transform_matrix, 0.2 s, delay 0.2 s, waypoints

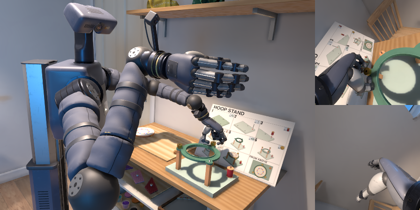R 427 -469 555, 99 -13 0, -13 -99 -7, 96, tips 15 -12 123, 21 106 124, 4 106 125, -13 107 122, -28 104 102. L 614 71 132, 0 0 -100, -96 29 0, 19, tips 17 -23 107, 17 -71 108, 7 -44 74, -10 -40 65, -22 -40 57. Base. Camera 227 -932 600, 11 96 -26, 99 -10 4
right matrix: -0.010 -0.134 0.991 0.427 -0.066 -0.989 -0.135 -0.469 0.998 -0.067 0.001 0.555; gripper: 0.096; thumb: 0.015 -0.012 0.123; index: 0.021 0.106 0.124; middle: 0.004 0.106 0.125; ring: -0.013 0.107 0.122; little: -0.028 0.104 0.102
left matrix: -0.288 -0.958 -0.003 0.614 -0.958 0.288 0.001 0.071 0.000 0.003 -1.000 0.132; gripper: 0.019; thumb: 0.017 -0.023 0.107; index: 0.017 -0.071 0.108; middle: 0.007 -0.044 0.074; ring: -0.010 -0.040 0.065; little: -0.022 -0.040 0.057
base: 0.000 0.000 0.000

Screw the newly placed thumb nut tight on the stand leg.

right matrix: -0.010 -0.134 0.991 0.428 -0.066 -0.989 -0.135 -0.469 0.998 -0.067 0.001 0.555
left matrix: 0.555 -0.832 0.000 0.614 -0.832 -0.555 0.002 0.071 -0.002 -0.001 -1.000 0.132; gripper: 0.020; ring: -0.010 -0.040 0.066; little: -0.022 -0.040 0.059
